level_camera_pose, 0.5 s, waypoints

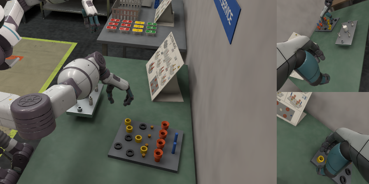R -47 840 1063, 0 100 -1, 100 0 -3, 46, tips 21 25 153, 34 92 155, 9 91 155. L -256 677 1570, 0 100 0, -62 0 78, 50, tips 21 -23 153, 30 -93 155, 6 -94 154. Base. Camera 981, 4 59 81, 100 -6 0
R488710516500600499600500497046t500500500i500500500m500500500 L436669642500600500438500578050t500500500i500500500m500500500 B500500500

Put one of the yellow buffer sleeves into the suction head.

R501727508501600499600499506046t499499501 L436669642500600500438500578049
